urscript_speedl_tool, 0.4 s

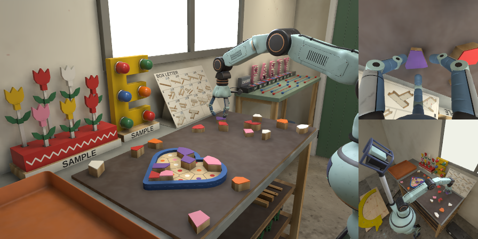R 210 420 1386, -1 100 -1, -64 -1 -77, 51, tips 0 -34 147, 29 17 147, -29 17 147. Base. Camera 481, 0 31 95, 100 2 0

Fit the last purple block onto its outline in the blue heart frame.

speedl(in_tool([-0.002, -0.005, 0.007, 0.01, 0.00, 0.02]), a=5)
rq_move(162)
set_thumb([0.000, 0.000, 0.000])
set_index([0.000, 0.000, 0.000])
set_middle([0.000, 0.000, 0.000])
set_base([0.000, 0.000, 0.000])
